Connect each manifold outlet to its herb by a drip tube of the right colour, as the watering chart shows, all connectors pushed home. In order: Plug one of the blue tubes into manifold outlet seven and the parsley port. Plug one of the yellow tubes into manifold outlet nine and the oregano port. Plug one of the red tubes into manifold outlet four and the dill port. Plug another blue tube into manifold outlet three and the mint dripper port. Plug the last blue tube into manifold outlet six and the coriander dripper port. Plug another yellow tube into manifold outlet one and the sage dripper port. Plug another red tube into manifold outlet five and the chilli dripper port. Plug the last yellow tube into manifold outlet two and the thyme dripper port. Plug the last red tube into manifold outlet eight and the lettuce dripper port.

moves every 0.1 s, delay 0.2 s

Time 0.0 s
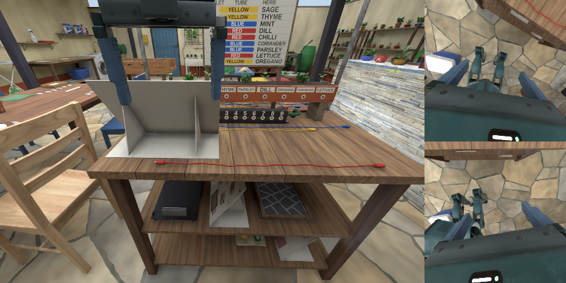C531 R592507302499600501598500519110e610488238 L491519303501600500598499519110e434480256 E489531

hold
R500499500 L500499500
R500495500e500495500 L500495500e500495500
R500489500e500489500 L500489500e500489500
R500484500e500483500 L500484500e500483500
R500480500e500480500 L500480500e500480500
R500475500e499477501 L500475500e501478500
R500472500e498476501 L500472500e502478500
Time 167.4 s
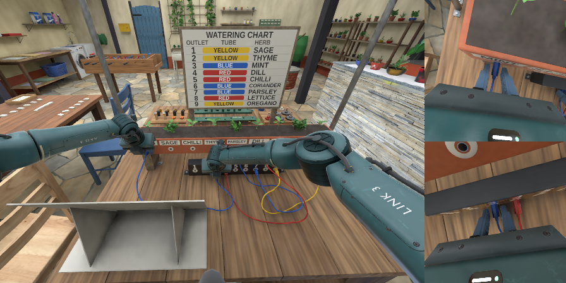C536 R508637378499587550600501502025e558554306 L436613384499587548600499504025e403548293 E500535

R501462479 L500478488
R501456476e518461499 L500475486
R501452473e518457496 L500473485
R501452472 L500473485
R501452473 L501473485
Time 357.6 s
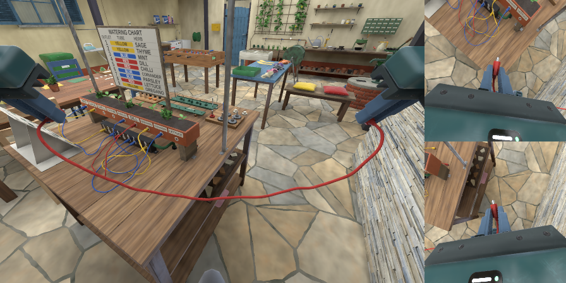C536 R576538316500587550600500501013e635523253 L431538316500587550600500500013e377523252 E500535

B479528497
B481525498
B484521498
B488517498
B491513498
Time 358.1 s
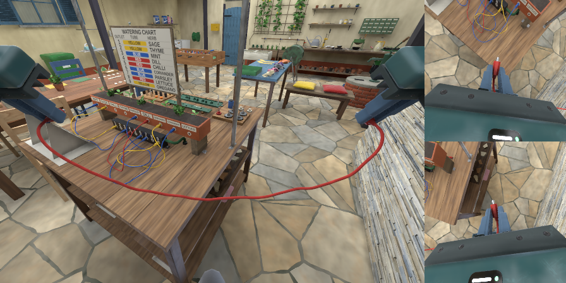C536 R576538316500587550600500501013e634523252 L431538316500587550600500500013e376523252 E500535

B494508499
hold
B500501500
B501502499
B501505499
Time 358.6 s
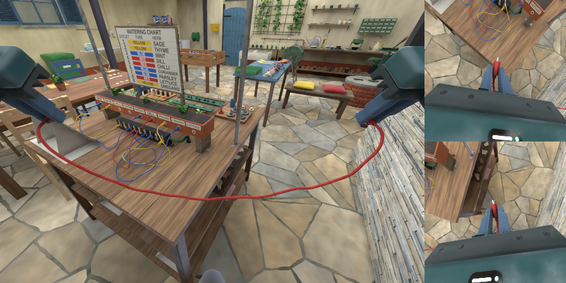C536 R576538316500587550600500500013e633523251 L431538316500587550600500500013e375523251 E500535

B501507498
B502509498
B503510497
B503512496
B504514495
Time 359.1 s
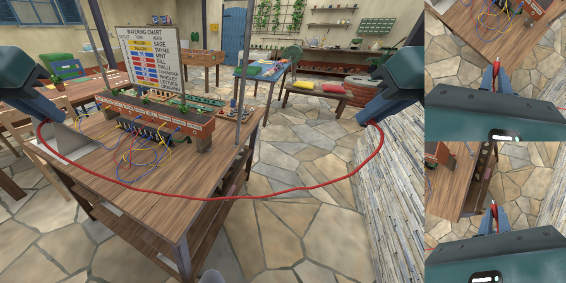C536 R576538316500587550600500501013e633523251 L431538316500587550600500500013e376523251 E500535

B504516495
B505517495
B505519495
B506521494
B507523493
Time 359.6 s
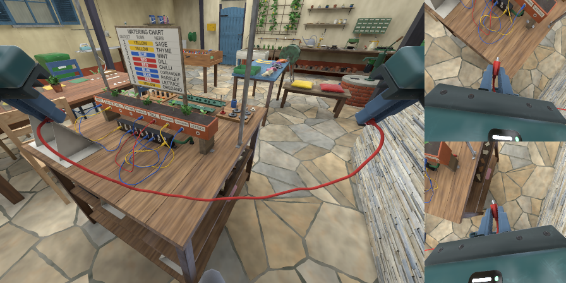C536 R576538316500587550600500501013e634523251 L431538316500587550600500500013e376523251 E500535

B507524492
B507526492
B508527492
B508529492
B509530491
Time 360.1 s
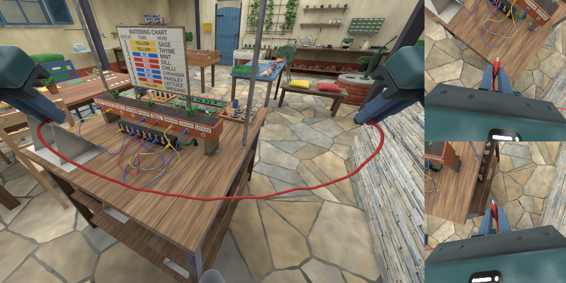C536 R576538316500587550600500501013e634523251 L431538316500587550600500500013e376523250 E500535

B509531490
B509532490
B509534490
B510536489
B511537489
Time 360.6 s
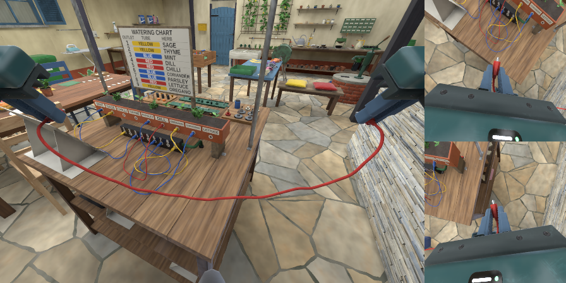C536 R576538316500587550600500501013e634523251 L431538316500587550600500500013e377523250 E500535

B511537489
B511537488
B511538488
B511540488
B512541488
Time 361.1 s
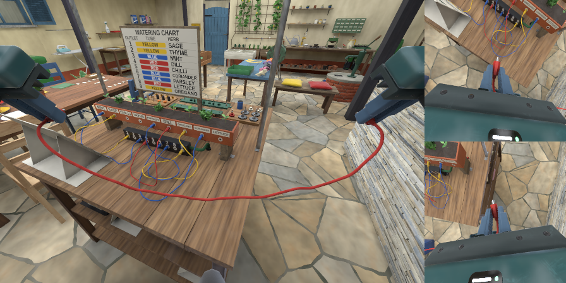C536 R576538316500587550600500501013e634523251 L431538316500587550600500500013e377523250 E500535

B512541487
B512541487
B512542487
B512542487
B512542487
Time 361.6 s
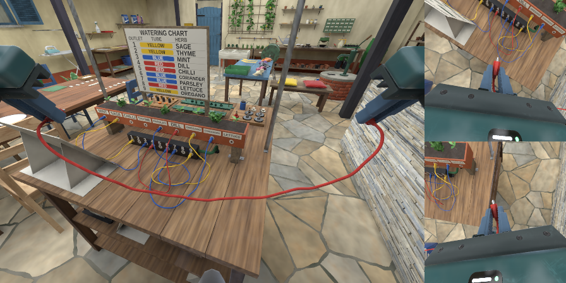C536 R576538316500587550600500501013e635523251 L431538316500587550600500500013e377523250 E500535

B512542488
B513543488
B513543487
B512543486
B512542487
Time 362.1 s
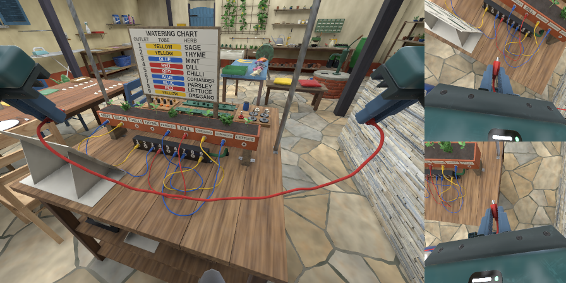C536 R576538316500587550600500501013e635523251 L431538316500587550600500500013e377523250 E500535

B512542487
B512542488
B512541487
B512541488
B512540488
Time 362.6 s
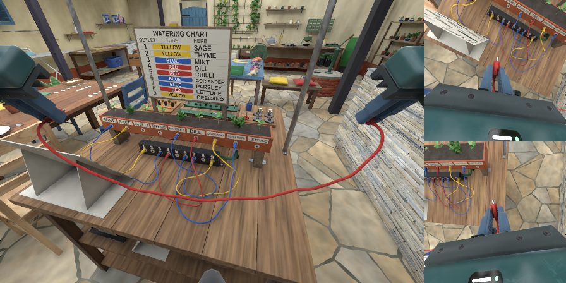C536 R576538316500587550600500501013e635523251 L431538316500587550600500500013e377523250 E500535

B511540488
B511539488
B511538488
B511537489
B510536489
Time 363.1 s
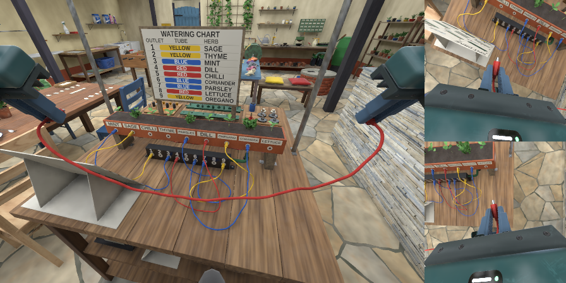C536 R576538316500587550600500501013e635523251 L431538316500587550600500500013e377523250 E500535

B510534490
B510533490
B509532490
B509532490
B509530491
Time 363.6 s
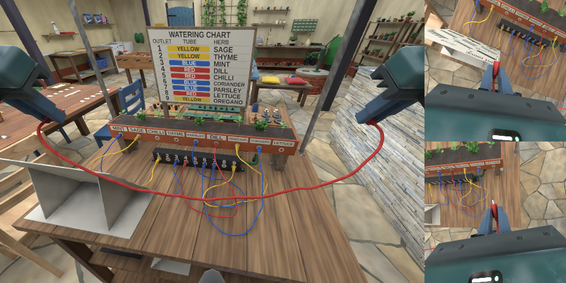C536 R576538316500587550600500501013e634523251 L431538316500587550600500500013e377523250 E500535

B508528491
B507527492
B507526492
B507524493
B507522493
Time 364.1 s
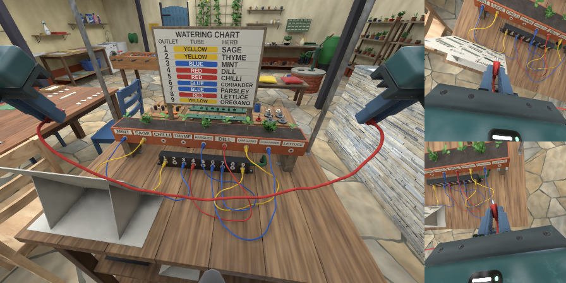C536 R576538316500587550600500501013e634523251 L431538316500587550600500500013e376523250 E500535

B506520494
B505519494
B504517495
B504515495
B504513496
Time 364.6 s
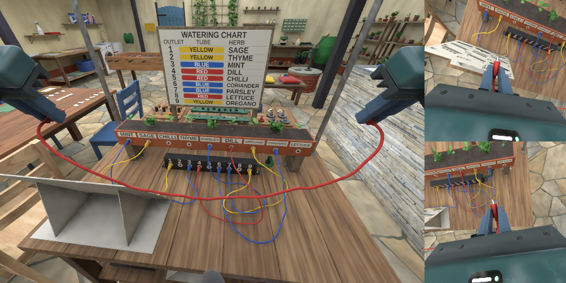C536 R576538316500587550600500501013e634523251 L431538316500587550600500500013e376523251 E500535

B504512497
B503510497
B502508498
B501506498
B501504499
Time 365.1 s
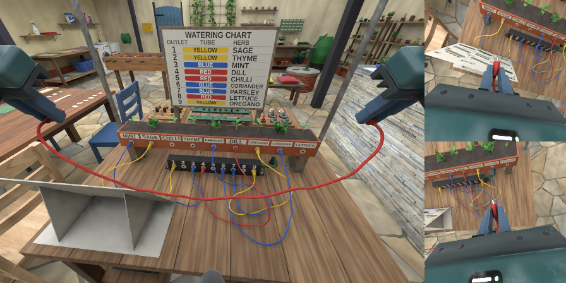C536 R576538316500587550600500501013e633523251 L431538316500587550600500500013e376523251 E500535

hold
hold
hold
hold
hold
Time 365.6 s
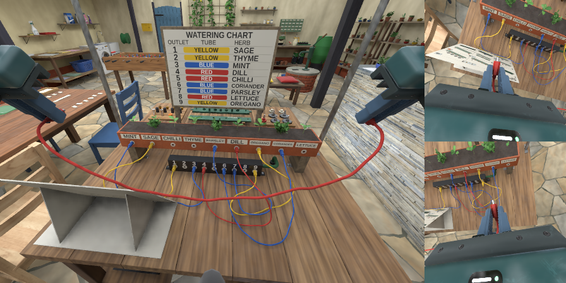C536 R576538316500587550600500501013e633523251 L431538316500587550600500500013e375523251 E500535

R500500501 L500500501
R501500506 L501500507
R501500512500501500500 L502500516500501500500
R502500522 L503500529
R503499532501502500500 L503500541500502500500
R504499541501503500500 L504500553500503500500
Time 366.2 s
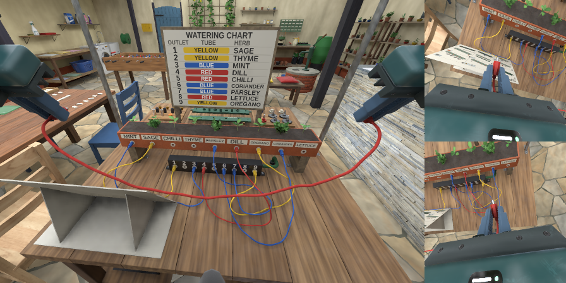C536 R576538318500587549600500500013e632522252 L431538319500587550600500499013e376522253 E500535

R505499547501503500500 L505500560501503500500e520487532
R504499549501503500500 L506500563501503500500e524487534
R504499549501503500500 L506499563501503501500e527489535
R502502545501503500500 L506501560e529493535
R497505541501503500500 L507503554501502500500
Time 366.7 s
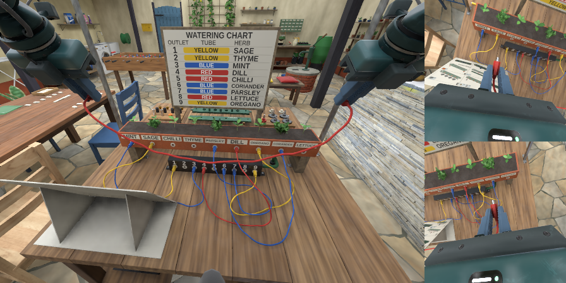C536 R578538339502587550600500495013e627519263 L434538346503587549600500495013e385517268 E500535

R487513532e483495521 L509509542501502500500
R477521522501501499500 L510514530501502500500
R466530510 L511521516
R458537502 L512526505
R453540499 L513528500
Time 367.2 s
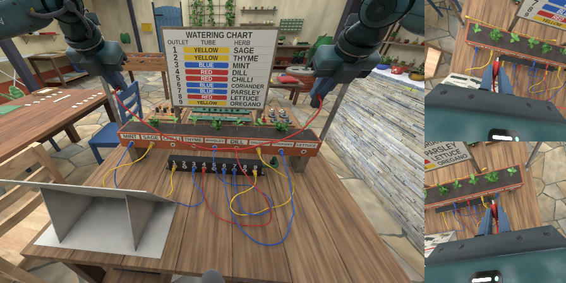C536 R574543358505586550600500491013e618516274 L438541370504587549600500491013e398516283 E500535

R452541498500500501500e480504521 L513529499
R452542497e477504522 L513529499
R453542497e474507524 L513530498
R453542497e471509525 L513529499
R452542497 L513530499
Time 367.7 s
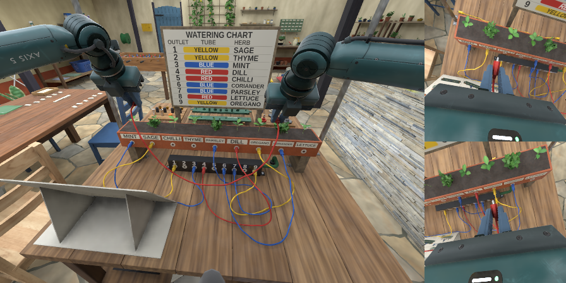C536 R551563358505586551600500491013e608519286 L445555372504587549600500491013e398520286 E500535

R452542497 L513529499
R452542497 L513529498
R453541498e459517521 L514529498500501500500
R454542498e458518518 L513529499
R458541500 L512530501
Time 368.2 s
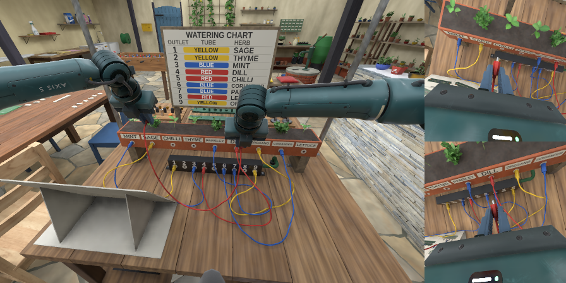C536 R526585357505586550600500491013e591526299 L452571371504587549600500492013e399526288 E500535

R465541503 L510531504e508508508
R475540509 L508532509
R485540514 L506533513
R494540518 L504534516
R500539521e486524501 L503534518
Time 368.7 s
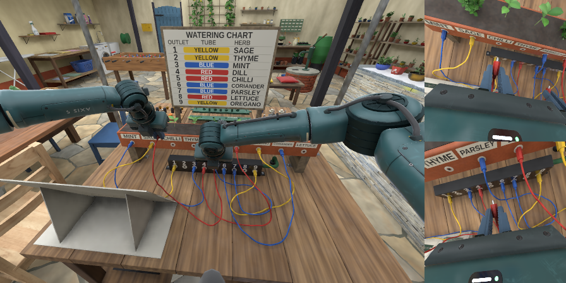C536 R506607358505586550600500491013e571537306 L457587373504587549600500491013e403531292 E500535

R502538523e486525500 L502535519
R502538522e484525499 L502534519
R502535520 L501532517
R502528518 L501526515
R502521512 L501519510
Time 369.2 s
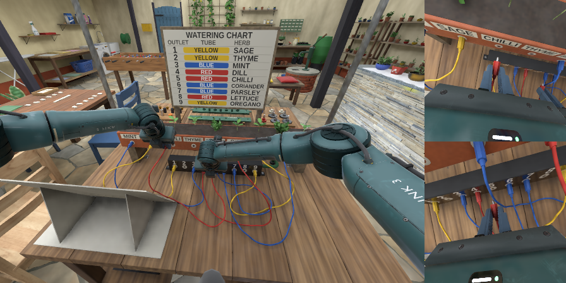C536 R505628369505586550600500491013e562551307 L459605382504587549600500491013e411540298 E500535

R501513507 L501512507
R501506504
hold
L500499500
hold
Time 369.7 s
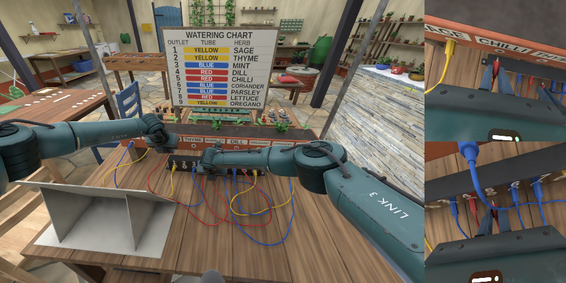C536 R506638375505586550600500491013e557559305 L459614387504587549600500491013e416546301 E500535

hold
hold
L500500500
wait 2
R500500504499500500500
R501500508497500501500
R501500508
R501500508
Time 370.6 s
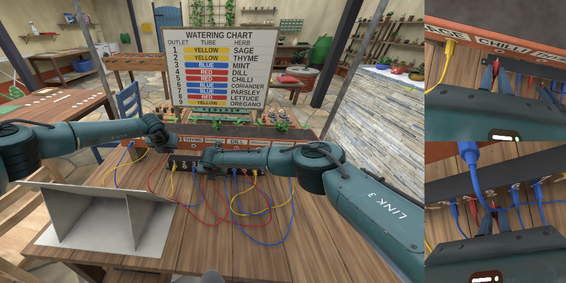C536 R506638376505587550600500491013e557559305 L459614388504587550600500491013e416546301 E500535

R501500508
R501500510
R501499513
R501499516
R501499520
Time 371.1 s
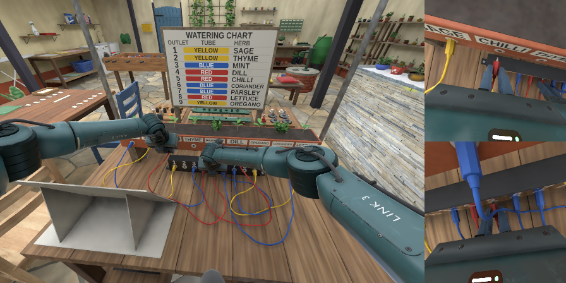C536 R506638380504588547600501490013e554561305 L459614388504587550600500491013e416546301 E500535

R502499522
R502499519
hold
R502499517
R502499515
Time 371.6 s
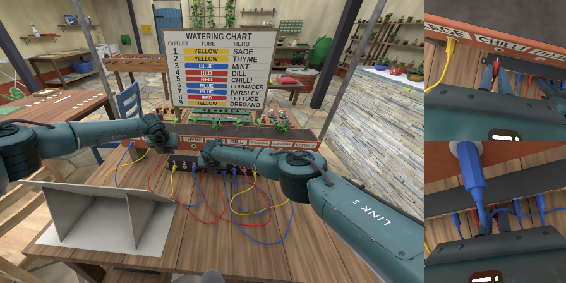C535 R506638383505589545600500490013e549564305 L459613388504587550600500491013e416546302 E500535

R501499511
R500499506
R500499503
R500499501
hold
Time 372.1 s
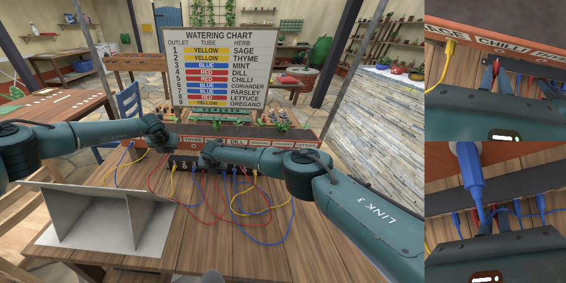C536 R506638381504589546600500491013e551563304 L459614388504587550600500491013e416546301 E500535

hold
R500499501501500500512 L501500504501500499500
L502500508501499498500
L502500509
R500500500 L501500508
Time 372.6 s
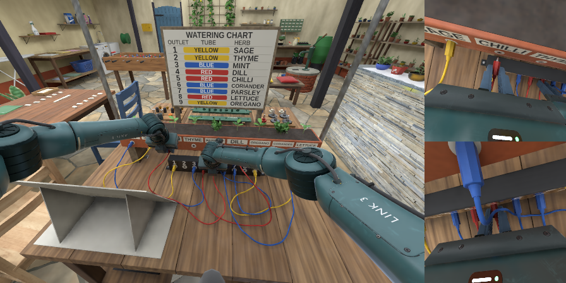C536 R506638381504588547600501491018e553562304 L459614389505586550600499491013e416546301 E500535

L501500509
L501500510
L501500513
L501500516
L501500519
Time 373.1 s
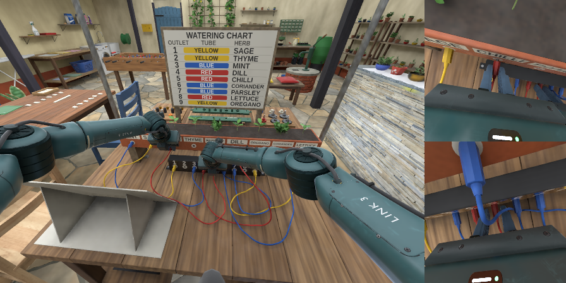C536 R506637381504588548600501491025e553562305 L460614393505587549600498492013e420548303 E500535

L501500519
L501500520
hold
L501500518
L501500516
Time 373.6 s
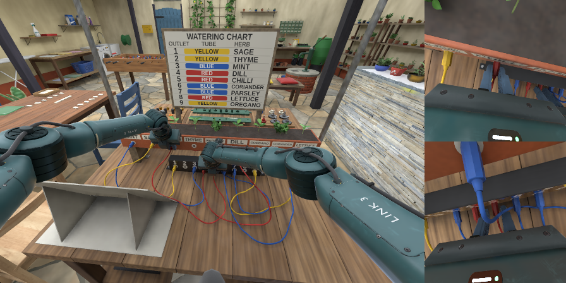C535 R506637382504587549600501491025e553562306 L460614395505588547600499492013e425550306 E500535

L501500512
L501500507
L501500504
L501500502
hold
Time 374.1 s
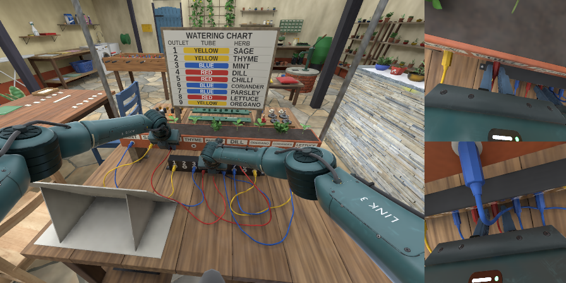C536 R506637381504588548600501491025e553562305 L460614393505588548600499492013e423549304 E500535

hold
L500500500500500500500
hold
hold
hold
L500500500500500500512
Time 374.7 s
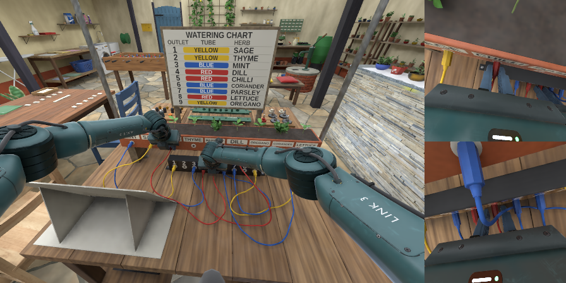C536 R506638381504588548600501491025e553562304 L460614393505587549600499492013e421548303 E500535

hold
hold
hold
hold
R500496498 L500496498
R499490494 L500491496501500500500
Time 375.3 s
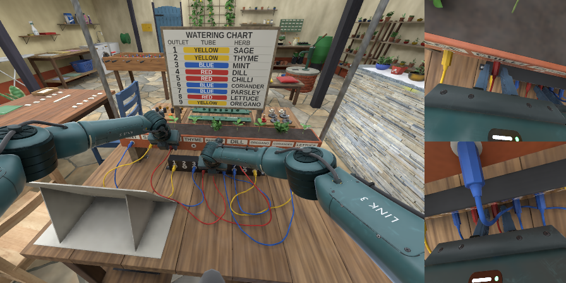C536 R506638381504588548600501491025e553562304 L460614393505587549600499492025e421548303 E500535

R499480489 L499482491
R498471484 L498475486
R499462480 L497466481
R498457477e522469503 L498461478
R498454475e519466502 L498458477
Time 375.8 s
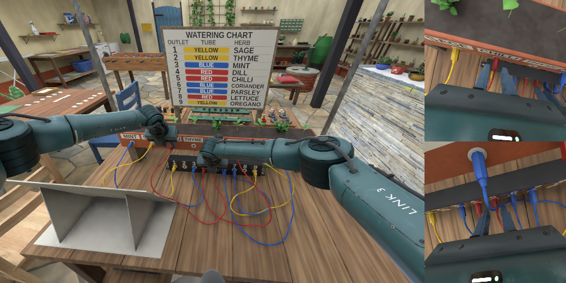C536 R506628376504588548600501491025e559556306 L459606389505586550600499492025e416544301 E500535

R499454474 L498459476
R503455474 L497461474
R508456473 L497464471
R517458471500499500500e528470493 L496467468500499500500
R525460469e535470489 L495471464
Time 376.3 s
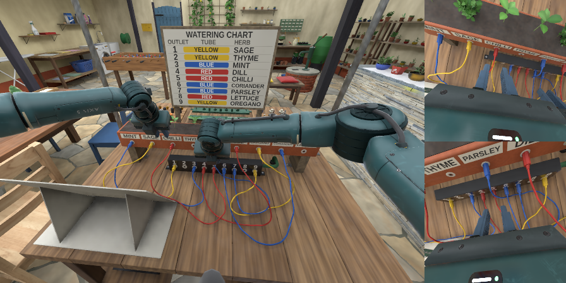C536 R506604362504587548600501491025e570540306 L458584375505586550600499492025e405532294 E500535

R531462468500499500500e540473485 L495474461500498500500
R535463468499498499500 L495477459
R537463467499498499500 L495477458499499500500
R537463467 L495477458499499500500
R537464467500499500500 L495477458499498500500e485489478
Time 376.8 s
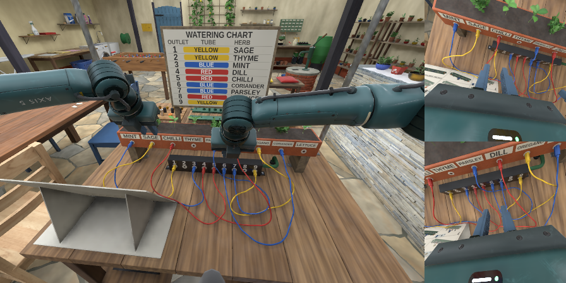C536 R521584346503587549600500494025e588526300 L455570356504586551600499494025e395525284 E500535

R538464467500498500500 L495478458e486490478
R538463467500498499500 L495477458500498501500e487491478
R537463467500498499500 L495477458e488493479
R537463467 L495477458499498500500e489494479
R537464468499499500500 L495477458e490494479
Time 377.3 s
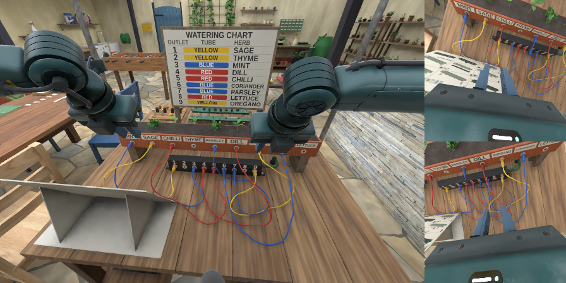C536 R540565329502587550600500497025e610519284 L453558333502586551600500497025e386520272 E500535

R534467470499498500500 L495479462499499500500
R530470474 L496481467500499500500
R522478481 L497487476
R515486487 L498491484499499500500
R507493494 L499496492
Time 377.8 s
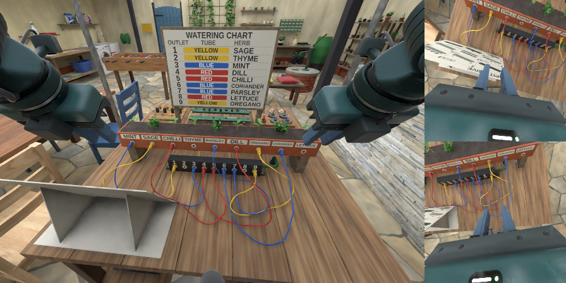C536 R557548313500586550600500499025e625519265 L450548314501586552600500499025e381518262 E500535

R503497498
L500500500
hold
hold
hold
hold
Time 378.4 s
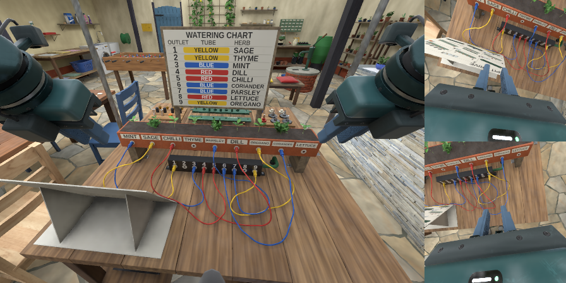C536 R560546311500587550600500499025e628519260 L450546311501586551600500499025e380517260 E500535

L501500501
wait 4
B500499500
B500497501
B499494501
B498492502
B497491503
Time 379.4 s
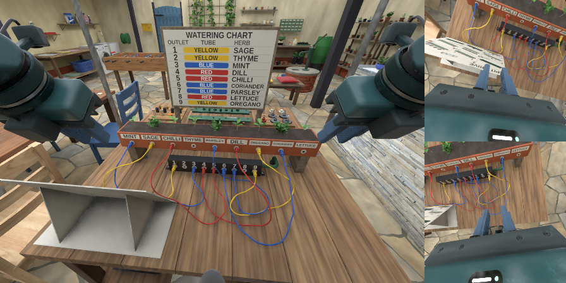C536 R560546311500587550600500499025e628519260 L450546311501586551600500499025e381517260 E500535

R500500500 B497489504
B497487504
B496485505
R501500500500499500500 B496483505
B495481506
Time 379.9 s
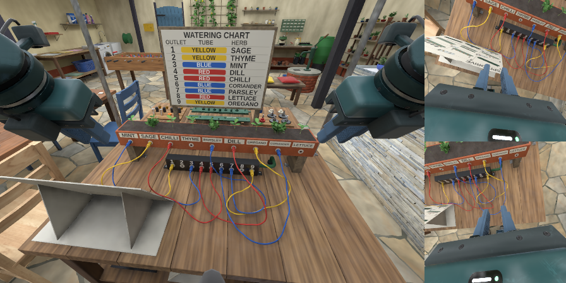C536 R560546311500587550600500499025e628519260 L450546311501586551600500499025e381517260 E500535

B495480506
B494478507
B494476507
B493474508
B493473509
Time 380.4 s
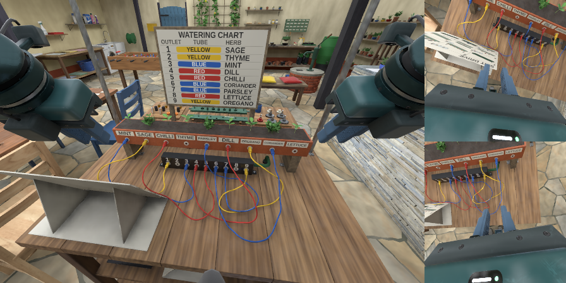C536 R560546311500587550600500500025e628519260 L450546311501586551600500499025e381517260 E500535

B493472509
B493470510
B492469510
B491467510
B491466510
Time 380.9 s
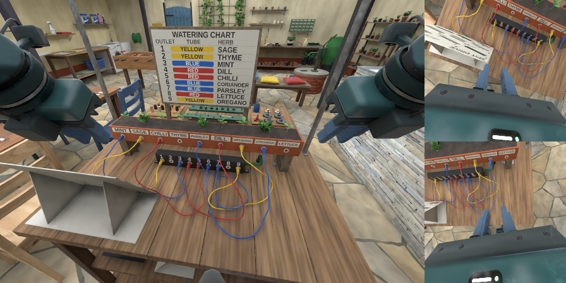C536 R560546311500587550600500500025e628519260 L450546311501586551600500499025e381517260 E500535

B491465511
B491464512
B491463512
B491462512
B490461512
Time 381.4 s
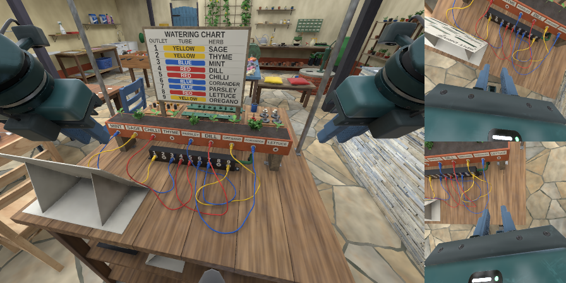C536 R560546311500587550600500500025e628519260 L450546311501586551600500499025e381517260 E500535

B490460512
B490460513
B490459513
B489458513
B489458513
